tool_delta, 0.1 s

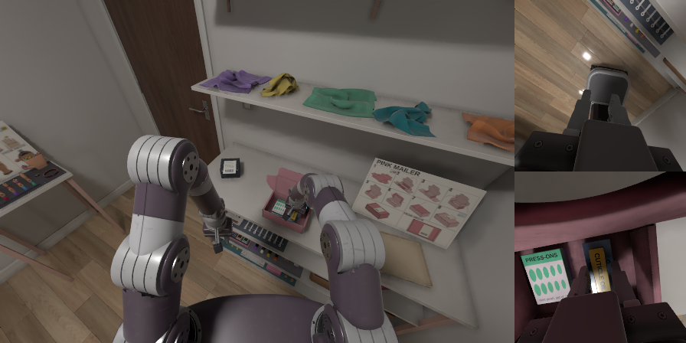R 195 818 539, 12 97 21, 89 -1 -46, 34. L -135 690 334, 0 100 4, 100 0 1, 30. Base. Camera 858, 0 70 72, 100 0 0

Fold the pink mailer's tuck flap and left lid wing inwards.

R507500473500500500500 L500500500 B500500500
